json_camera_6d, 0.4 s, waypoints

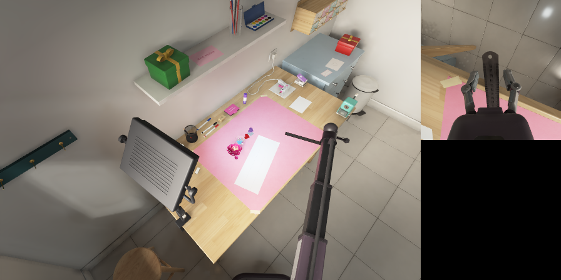R 767 34 1452, 37 50 78, -39 85 -36, 44. Camera 1255, -5 -57 -82
{"arm": {"position": [0.767, 0.034, 1.452], "rotation": [0.845, 0.171, -0.506, -0.387, 0.849, -0.360], "gripper": 0.044}}

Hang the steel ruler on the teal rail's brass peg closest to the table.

{"arm": {"position": [0.771, 0.040, 1.460], "rotation": [0.911, 0.277, -0.306, -0.399, 0.777, -0.486], "gripper": 0.044}}
